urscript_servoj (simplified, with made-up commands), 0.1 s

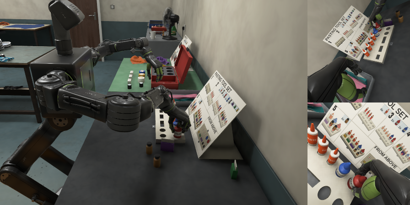R joints 92 36 -102 107 54 -62 72, 516 -84 65, -3 2 -100, 98 20 -2, 29, tips 16 27 124, 24 70 126, 6 71 125, -10 43 56, -22 42 51. L joints 58 83 -44 119 96 -66 -4, 411 310 174, 1 0 -100, -78 63 -1, 43, tips 15 -17 124, 23 -76 126, 7 -76 126, -10 -40 66, -21 -39 60. Torso joints 356. Base. Camera 377 -928 620, 3 90 -44, 100 -2 2
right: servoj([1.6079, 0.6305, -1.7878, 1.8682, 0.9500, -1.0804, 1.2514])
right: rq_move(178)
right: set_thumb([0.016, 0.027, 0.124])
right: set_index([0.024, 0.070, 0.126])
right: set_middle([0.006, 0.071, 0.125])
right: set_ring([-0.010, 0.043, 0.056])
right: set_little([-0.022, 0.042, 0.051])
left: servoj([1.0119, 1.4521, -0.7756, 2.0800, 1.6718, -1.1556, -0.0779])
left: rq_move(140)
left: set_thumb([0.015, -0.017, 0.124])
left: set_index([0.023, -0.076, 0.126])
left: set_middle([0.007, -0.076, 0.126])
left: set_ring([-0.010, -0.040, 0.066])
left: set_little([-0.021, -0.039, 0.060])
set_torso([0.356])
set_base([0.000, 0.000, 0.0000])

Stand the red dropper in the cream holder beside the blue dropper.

right: servoj([1.5983, 0.6284, -1.7900, 1.8659, 0.9383, -1.0766, 1.2564])
right: rq_move(217)
right: set_thumb([0.017, 0.042, 0.120])
right: set_index([0.023, 0.062, 0.124])
right: set_middle([0.006, 0.064, 0.123])
right: set_ring([-0.011, 0.042, 0.056])
right: set_little([-0.021, 0.041, 0.052])
left: rq_move(139)
set_base([0.000, 0.000, 0.0003])
